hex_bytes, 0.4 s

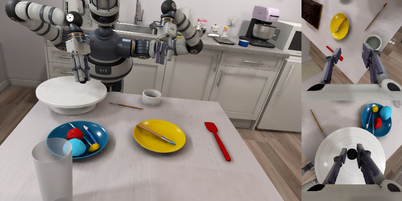R -230 363 820, 27 87 -42, -58 -21 -79, 28. L 95 271 912, 2 84 -55, -45 49 74, 60. Camera 1297, 6 47 88, 99 -13 0

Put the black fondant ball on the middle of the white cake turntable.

65C8AD88979D7E381DC628008008008008008007EF
